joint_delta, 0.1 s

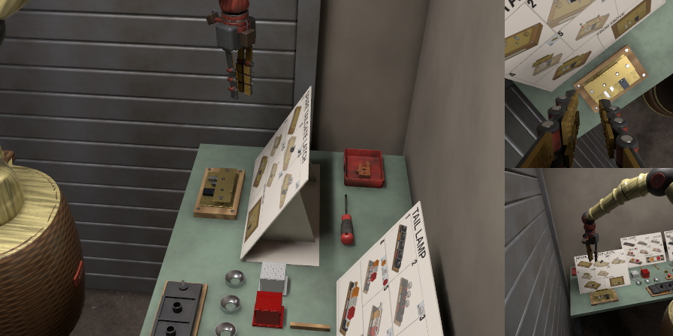R joints -37 19 23 77 -2 60 77, 552 384 322, 4 -2 -100, -62 -79 -1, 24. Torso joints 263. Base. Camera 647 -972 1078, -4 80 -59, 100 5 0

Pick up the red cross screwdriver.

R536515494482479487278524 B500500500
